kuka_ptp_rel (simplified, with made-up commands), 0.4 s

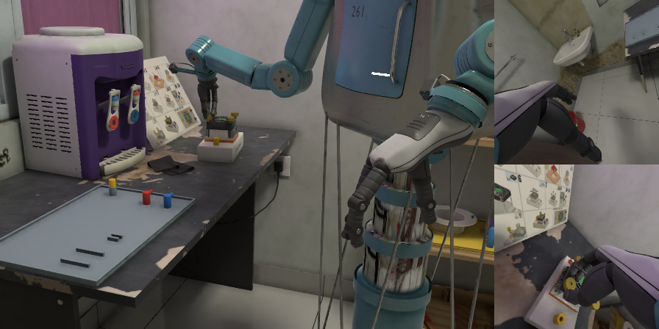R joints 11 13 55 91 -33 -93 67, 200 -651 850, 0 0 -100, -62 -78 0, 30, tips 15 24 124, 24 69 125, 6 70 126. L joints -21 56 3 134 29 -63 38, 350 340 921, 0 0 -100, -100 0 0, 96, tips 15 12 123, 21 -106 124, 4 -106 125. Torso joints 380. Base. Camera 740 742 1163, -42 -86 -31, -90 43 2

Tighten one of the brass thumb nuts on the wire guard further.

R: PTP_REL {A1 -0.03, A2 -0.16, A3 0.02, A4 -1.09, A5 -0.04, A6 1.04, A7 0.67}
R: GRIP(30.6)
